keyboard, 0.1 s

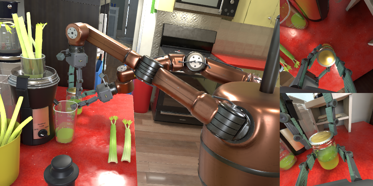R -246 508 973, -89 38 -26, -29 0 96, 78. L -248 437 972, -1 100 0, -63 0 78, 72. Camera 569, 6 39 92, 99 -15 0

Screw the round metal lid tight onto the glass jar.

R> z24 L> z23
